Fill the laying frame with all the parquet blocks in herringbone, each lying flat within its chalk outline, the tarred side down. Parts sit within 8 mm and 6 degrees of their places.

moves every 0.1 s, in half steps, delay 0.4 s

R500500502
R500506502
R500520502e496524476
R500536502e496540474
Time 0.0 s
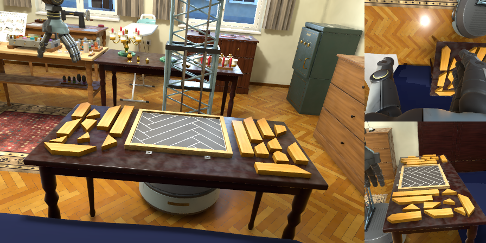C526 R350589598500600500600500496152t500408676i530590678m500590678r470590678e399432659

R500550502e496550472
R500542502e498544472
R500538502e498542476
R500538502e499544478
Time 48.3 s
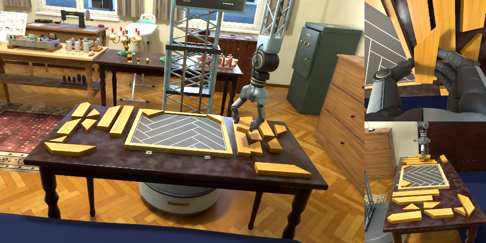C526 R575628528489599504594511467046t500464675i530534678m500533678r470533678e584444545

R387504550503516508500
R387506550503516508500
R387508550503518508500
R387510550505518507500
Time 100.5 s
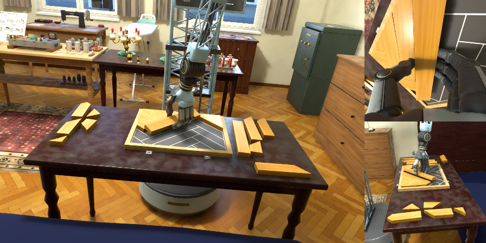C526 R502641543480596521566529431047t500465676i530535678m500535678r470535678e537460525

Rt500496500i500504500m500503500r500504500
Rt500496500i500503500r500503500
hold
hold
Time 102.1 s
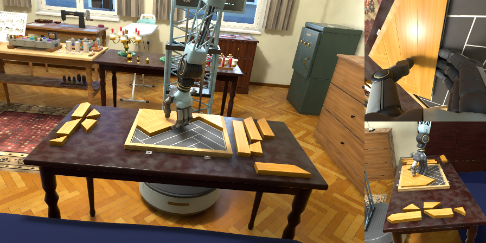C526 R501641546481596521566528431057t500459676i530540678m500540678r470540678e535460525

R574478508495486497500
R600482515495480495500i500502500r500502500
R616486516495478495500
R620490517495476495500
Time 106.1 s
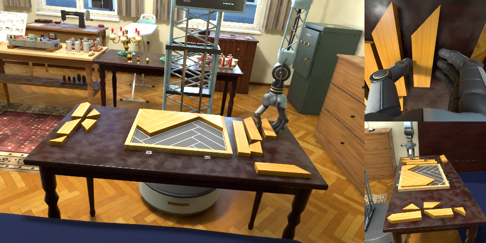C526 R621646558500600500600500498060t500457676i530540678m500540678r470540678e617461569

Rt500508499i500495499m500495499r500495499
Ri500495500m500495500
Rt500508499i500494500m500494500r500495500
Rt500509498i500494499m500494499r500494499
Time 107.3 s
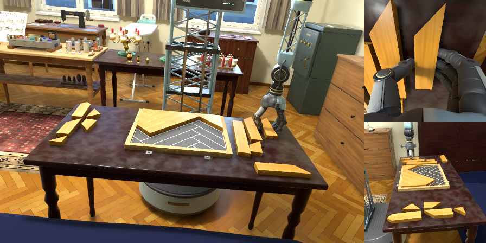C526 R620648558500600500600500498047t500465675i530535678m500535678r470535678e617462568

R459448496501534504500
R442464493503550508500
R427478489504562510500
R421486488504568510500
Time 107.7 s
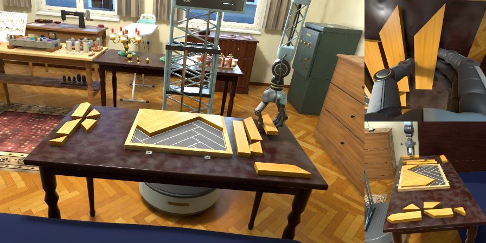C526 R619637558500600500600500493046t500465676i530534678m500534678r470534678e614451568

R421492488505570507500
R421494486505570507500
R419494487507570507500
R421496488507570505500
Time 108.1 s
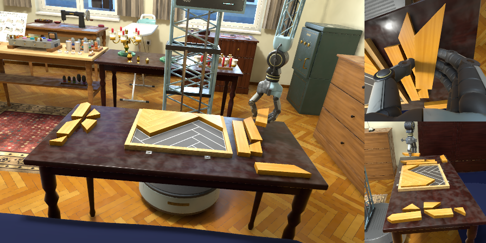C526 R605630556495600502590505456046t500465676i530534678m500534678r470534678e606445562

R421500488509570505500
R419504489509570503500
R419504487509570503500
R417506487510570500500
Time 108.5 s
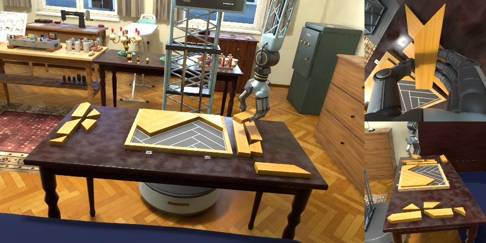C526 R590629553493599509560511421046t500465676i530534678m500534678r470534678e595444552

R419510487510570498500e355524440
R419512489508570499500e357526452
R423514490508568497500e358528462
R426514492508564497500
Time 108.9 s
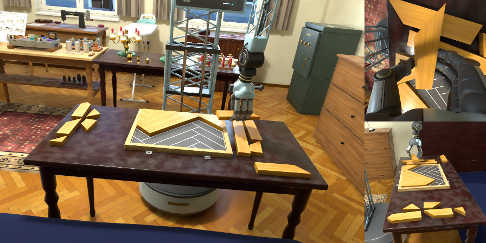C526 R573629550497598517512518402046t500465676i530534678m500534678r470534678e572445538

R429514489505558495500
R438512492505550495500
R451510498504536497500
R471506498502522498500
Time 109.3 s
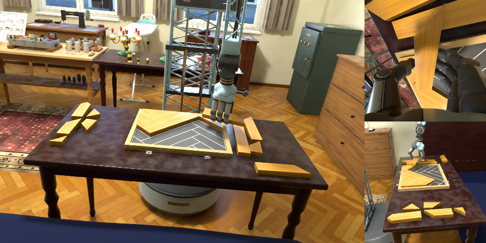C526 R555632547510597523457525413046t500465676i530534678m500534678r470534678e533449527

R488504502
hold
R501500504500500500500
R501500504
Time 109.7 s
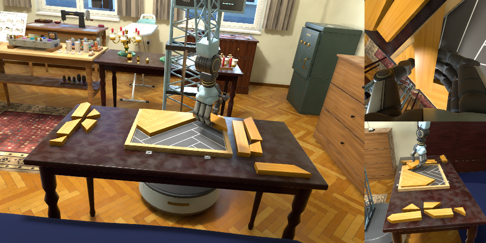C526 R544634545519596521433529431046t500465676i530534678m500534678r470534678e513452526

R500506502
R500518502
R500526500
R500530502
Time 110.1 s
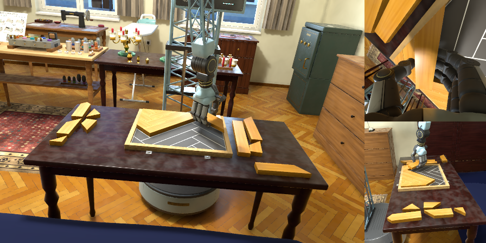C526 R542634545521596521431529434046t500465676i530534678m500534678r470534678e508453526

R501526504t500508498i500495499m500495499r500495499
R502520514t500501500i500499500m500499500r500499500
R503512516t500499500i500501500m500501500r500501500
R500506512
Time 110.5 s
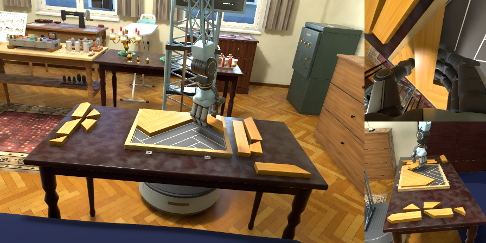C526 R542637544521596521431530434046t500465676i530534678m500534678r470534678e509456526

Rt500499500i500501500m500501500r500501500
Ri500501500m500501500r500501500
R501502504t500496500i500504500m500504500r500504500
hold
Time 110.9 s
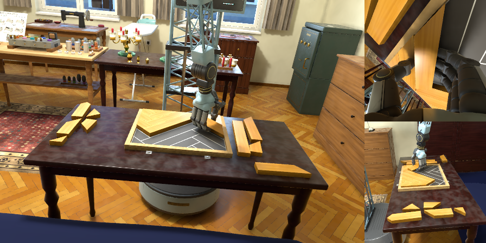C526 R543641546521596521431530434049t500463676i530535679m500535679r470535678e507461525

Ri500502500
R501502504r500501500
R503500508
R506500511
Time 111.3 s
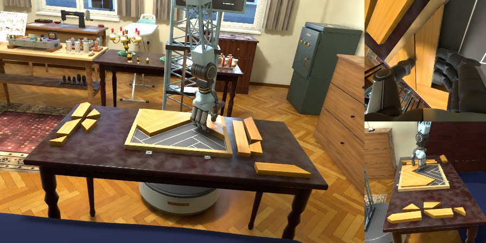C526 R543642546521596521431529434051t500462676i530537679m500537679r470537678e507461525

R508500511
R506502509
R503502508i500500499
Rm500499499
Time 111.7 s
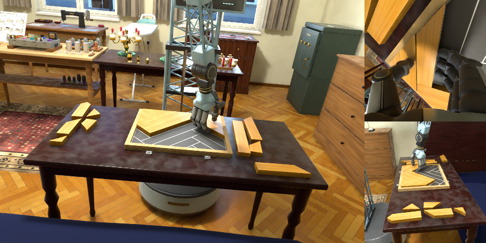C526 R543641547521596521431530434057t500459676i530539678m500539679r470539678e507461525

hold
Rr500499499
R500496502i500498500m500498500r500498499
R498482500
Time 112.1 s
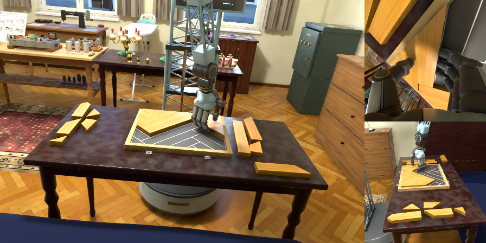C526 R544641548521596521431529434058t500459676i530540678m500540678r470540678e507462525

R497470496498500500500i500497500
R506470489496500503500m500498500
R521476480495500505500i500499500m500499500
R543478463489500510500i500501500m500501500r500500501
R557478450486500514500m500501500
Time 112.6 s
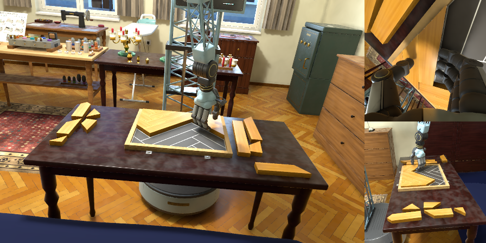C526 R544639547521596521431529434057t500459676i530539678m500539678r470539678e507460525

R561484448484500517500
R559492450484500517500
R553496451482500517500
R548498456484500515500
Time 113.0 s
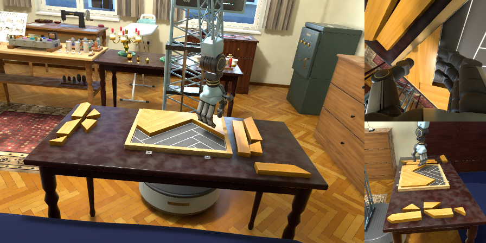C526 R552632539514598514429520432056t500459676i530539678m500539678r470539678e522450526

R545502463486500512500
R543504463488500512500
R540506461488498514500
R543506463486498514500
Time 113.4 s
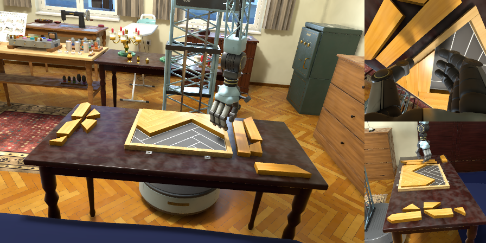C526 R562631529504600504428506431057t500459676i530539678m500539678r470539678e543446529

R541508467486500512500
R537510466487500510500
R535510466489500510500
R534508470489500510500
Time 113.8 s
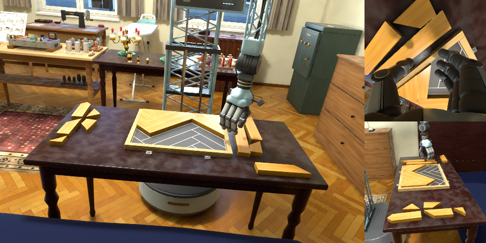C526 R573632519494600494428492431057t500459676i530539678m500539678r470539678e576447540

R525506482491500507500
R511504492
hold
hold
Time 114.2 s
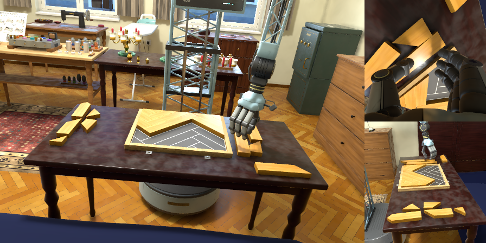C526 R581633511487598487429482432057t500459676i530539678m500539678r470539678e599453553

hold
hold
R496500503
hold
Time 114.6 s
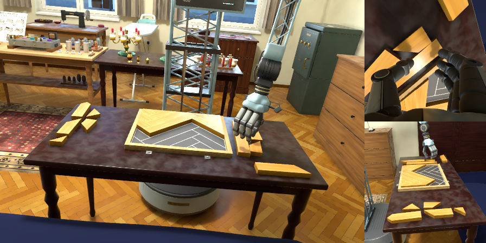C526 R582634510486598485429479432057t500459676i530539678m500539678r470539678e604455557

R497502505
R497502505
hold
hold
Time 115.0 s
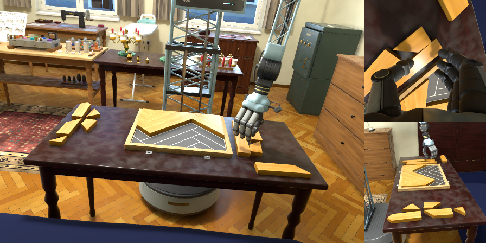C526 R582634510486598485429479432057t500459676i530539678m500539678r470539678e604455557

R501520504
R501536506502498500500
R501544506
R499538504500500500500
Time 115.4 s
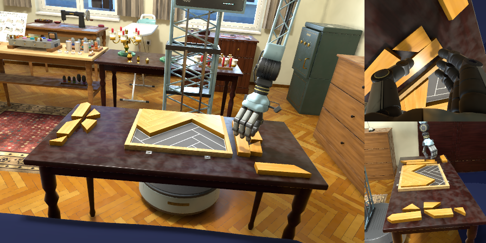C526 R582634510486598485429479432057t500459676i530539678m500539678r470539678e603454556

R498526502
R496516503
R488508504
R479502505
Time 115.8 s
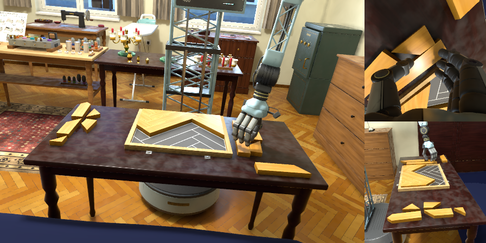C526 R582642510485598486430480432057t500459676i530539678m500539678r470539678e604462555

R472500504
R472500504
R472502504
R475502506
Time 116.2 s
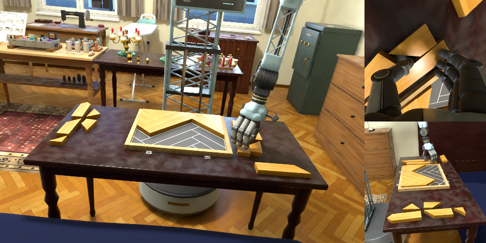C526 R580643511485598485430479432057t500459676i530539678m500539678r470539678e601463553

R481502505
hold
hold
Rt500502500
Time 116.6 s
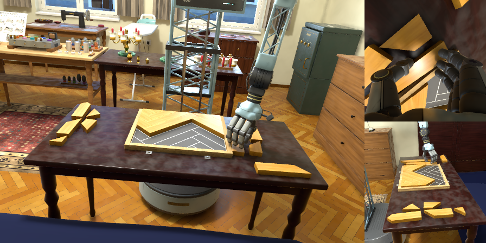C526 R576643511486598485430480432058t500458676i530539678m500539678r470539678e596462549

R497498505
R499486506
R501472506t500503500
R505464503500504500500t500502500
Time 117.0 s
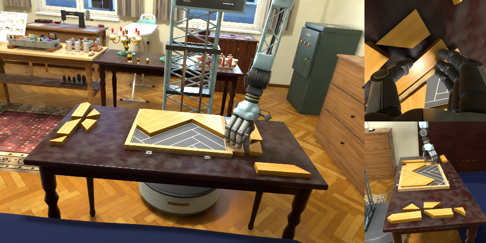C526 R575643511486598486430480432058t500458676i530539678m500539678r470539678e593461547

R508466501502512498500t500499500r500501500
R516474497503524495500t500499500
R523480492505536493500
R533486491507548491500
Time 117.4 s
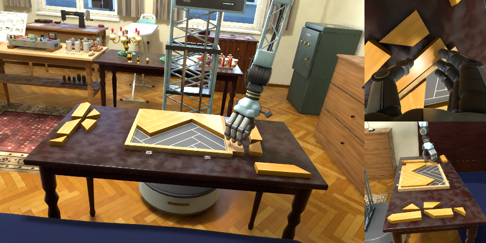C526 R575639512486598485430480432057t500459676i530539678m500539678r470539678e593458547

R541492487506558489500
R541500487504562487500e544552532
R537504488504562487500e520546511
R535504488502556488500e504536497
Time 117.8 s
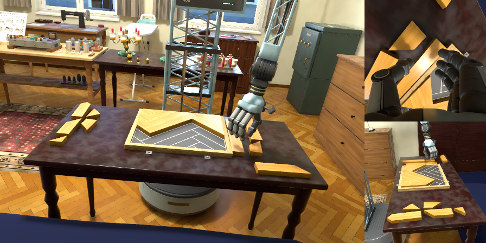C526 R579634510487599492416485448057t500459676i530539678m500539678r470539678e601455554

R529506489500548488500e497530492
R523506494498536490500e494526491
R516504497499524494500e492520489
Re492518489
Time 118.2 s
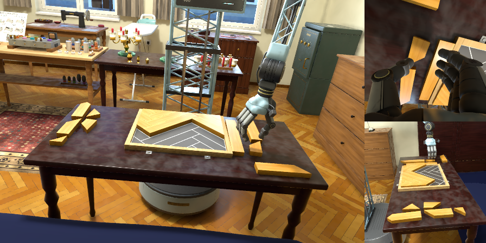C526 R588633507494600500401494490057t500459676i530539678m500539678r470539678e611460562

R500502502
hold
hold
hold
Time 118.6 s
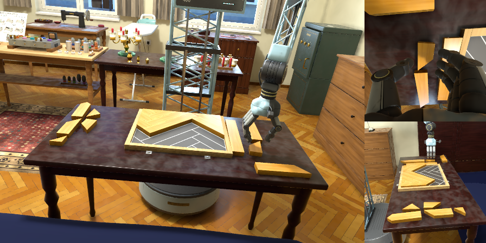C526 R593634506500600500401500514057t500459676i530539678m500539678r470539678e611462562

hold
R500500502
hold
R500500500
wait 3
R501522504500502498500
R501542504
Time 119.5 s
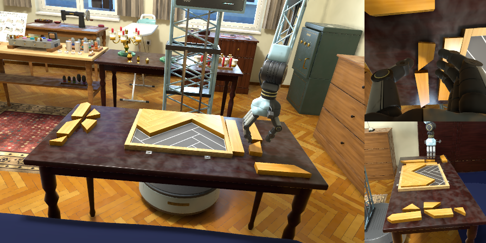C526 R593634506500600500401500514057t500459676i530539678m500539678r470539678e610462561

R498552502
R498546502e497562492
R499534504e499556496
R501524504e495542493
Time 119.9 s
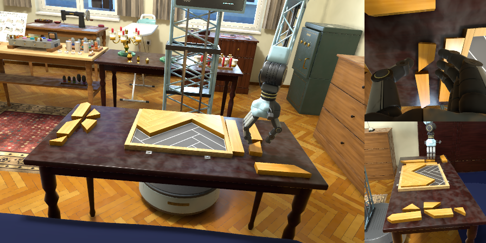C526 R593638506500600501401500515057t500459676i530539678m500539678r470539678e609465560

R502512500
R502504502
R503502504
R504502501m500499500r500499500
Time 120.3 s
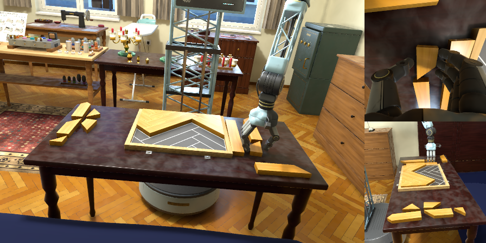C526 R593646506500600501401500515057t500459676i530539678m500539678r470539678e609473559

R502504502
R500506502t500502500i500499500m500498500r500498500
R498506502t500505500i500495500m500495500r500495500
Rm500495500r500494500
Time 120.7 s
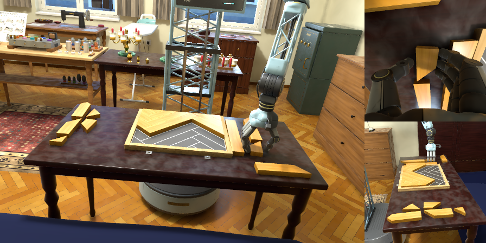C526 R594647506501600500401500515057t500459676i530539678m500539678r470539678e609473559

Rt500505500i500495500m500495500r500494500
R498500502t500501500i500500501m500499500r500499500
Rt500506498i500498499m500498499r500498499
Rt500511497i500495499m500495499r500496499
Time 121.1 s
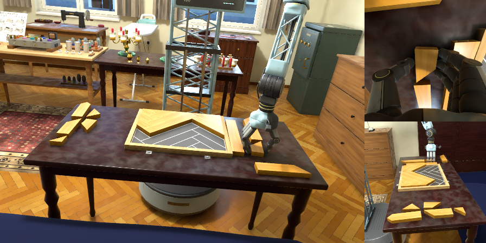C526 R594648506501600501401500515052t500461676i530537678m500536678r470536678e609474559

Rt500515496i500493498m500492498r500494498
Rt500513497
R498498502t500513497i500491498m500489498r500495499
R498484502
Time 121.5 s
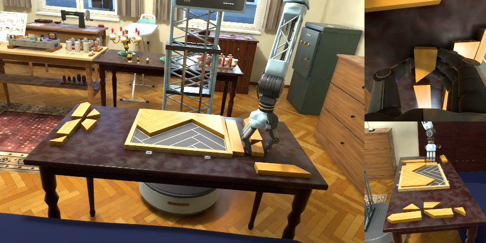C526 R593648505501600500401500515048t500464675i530534678m500535678r470532678e609474559

R496466503t500513497
R488448504498498500500
R473438506500496500500
R444442507500490498500e468454477
